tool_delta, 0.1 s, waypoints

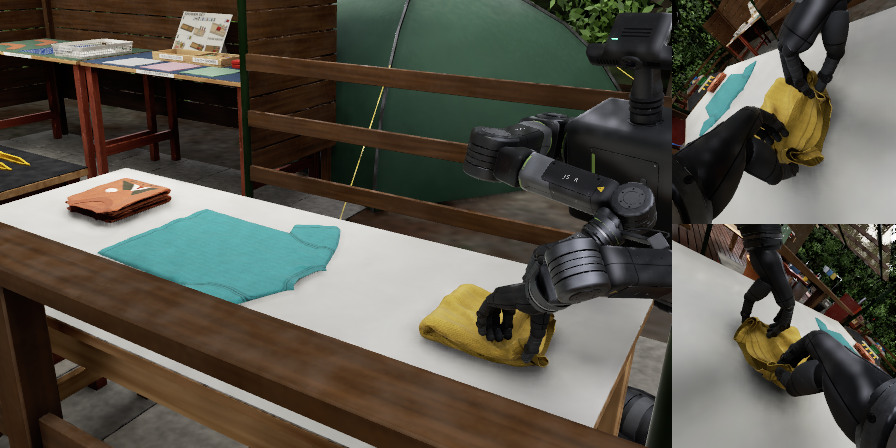R 360 548 1024, -26 96 -7, -93 -27 -24, 0, tips 19 47 121, 21 61 126, 4 59 126, -13 51 122, -28 53 109. L 289 563 932, -4 100 9, 37 10 -92, 43, tips 15 -18 125, 21 -76 126, 4 -76 125, -12 -77 122, -28 -79 110. Base. Camera 600, 0 36 93, 100 -1 0

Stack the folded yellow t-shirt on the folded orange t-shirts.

R500500500501500500500t501525485i499475489m501489495r500500500l500501500 L500502510500500500504t500502500i500498500m500498500r500498500l500499500 B500499500
